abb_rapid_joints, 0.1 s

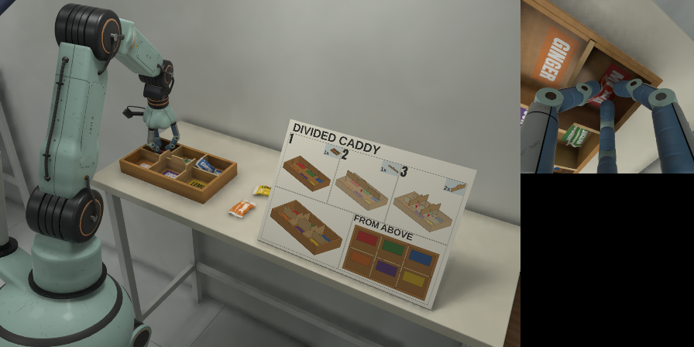R joints -22 9 110 1 45 12, 397 179 889, 4 10 -99, 99 15 6, 19, tips 0 -18 147, 15 9 146, -14 8 146. Torso joints 150. Base. Camera -459 -827 1647, 67 50 -55, 60 -80 1
MoveAbsJ [-21.6,9.4,110.5,0.7,45.2,11.7], vmax, fine, tool0;
g_MoveTo 18.7;
Set_thumb [0.0,-18.0,146.6];
Set_index [15.0,8.5,146.2];
Set_middle [-14.5,8.5,146.2];
Set_torso [149.7];
Set_base [0.0,0.0,0.0];

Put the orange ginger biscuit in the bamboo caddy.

MoveAbsJ [-21.7,8.6,109.9,0.6,46.6,11.9], vmax, fine, tool0;
g_MoveTo 42.4;
Set_thumb [0.0,-29.8,146.6];
Set_index [26.2,15.3,146.2];
Set_middle [-26.1,15.2,146.2];
Set_base [-0.2,0.1,0.0];
